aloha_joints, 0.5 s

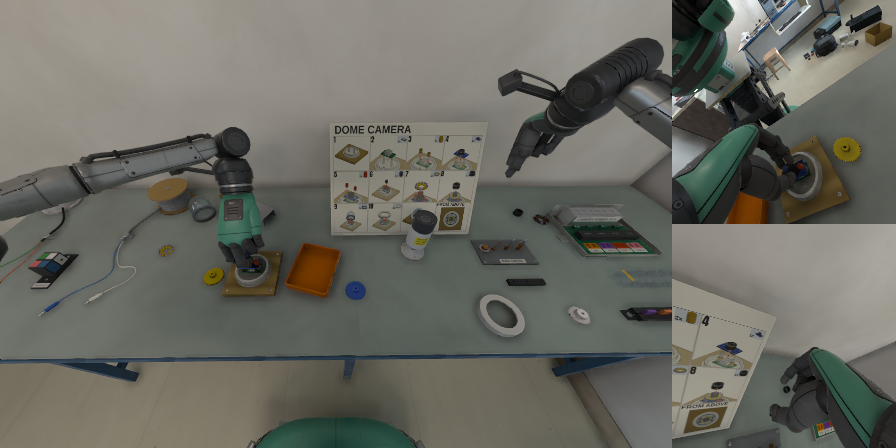R joints 81 61 -51 94 48 -86 53, 632 -387 903, 1 0 -100, 87 -49 1, 20, tips 14 23 125, 15 70 126, 6 44 74, -10 41 66, -21 39 59. L joints 100 41 -95 83 115 -105 -129, 479 194 781, 1 0 -100, 99 11 1, 10, tips 15 -33 124, 24 -57 125, 6 -60 126, -10 -43 56, -22 -42 51. Torso joints 144. Base. Head 0 32. Camera 202 0 1178, 68 0 -74, 0 -100 0
[1.751, 0.714, -1.655, 1.454, 2.010, -1.840, -2.258, 0.11, 0.015, -0.033, 0.124, 0.024, -0.057, 0.125, 0.006, -0.060, 0.126, -0.010, -0.043, 0.056, -0.022, -0.042, 0.051, 1.418, 1.061, -0.890, 1.634, 0.846, -1.504, 0.922, 0.20, 0.014, 0.023, 0.125, 0.015, 0.070, 0.126, 0.006, 0.044, 0.074, -0.010, 0.041, 0.066, -0.021, 0.039, 0.059, 0.144, 0.000, 0.000, 0.000, -0.001, 0.563]

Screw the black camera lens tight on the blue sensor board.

[1.705, 1.035, -1.609, 1.689, 2.132, -1.317, -1.493, 0.21, 0.015, -0.029, 0.124, 0.024, -0.063, 0.125, 0.006, -0.065, 0.125, -0.010, -0.040, 0.064, -0.021, -0.039, 0.057, 1.416, 1.061, -0.891, 1.633, 0.846, -1.502, 0.922, 0.20, 0.015, 0.022, 0.125, 0.015, 0.070, 0.126, 0.006, 0.044, 0.073, -0.010, 0.041, 0.066, -0.022, 0.039, 0.059, 0.144, 0.000, 0.000, 0.000, 0.000, 0.563]
